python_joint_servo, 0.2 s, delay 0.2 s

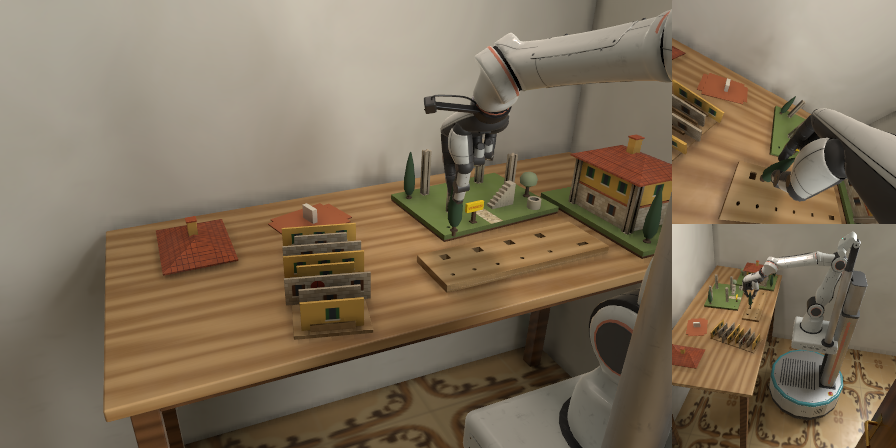R joints -4 -20 125 -31 48 18, 517 11 179, 0 0 -100, 96 -27 0, 4, tips 22 48 176, 22 86 178, 9 61 92, -14 58 81, -31 59 73. Torso joints 374. Base. Camera -329 565 621, 84 -30 -46, -35 -94 -3
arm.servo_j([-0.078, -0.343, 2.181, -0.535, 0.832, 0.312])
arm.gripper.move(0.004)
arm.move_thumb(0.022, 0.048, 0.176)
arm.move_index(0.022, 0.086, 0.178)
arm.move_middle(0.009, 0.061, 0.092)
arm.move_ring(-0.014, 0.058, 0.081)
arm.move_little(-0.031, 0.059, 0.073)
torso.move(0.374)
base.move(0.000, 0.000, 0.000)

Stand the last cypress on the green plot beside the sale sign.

arm.servo_j([0.047, -0.107, 1.957, -0.421, 0.775, 0.154])
arm.gripper.move(0.000)
arm.move_thumb(0.022, 0.055, 0.174)
arm.move_index(0.023, 0.080, 0.176)
arm.move_middle(0.009, 0.064, 0.089)
arm.move_ring(-0.015, 0.060, 0.081)
arm.move_little(-0.031, 0.059, 0.072)
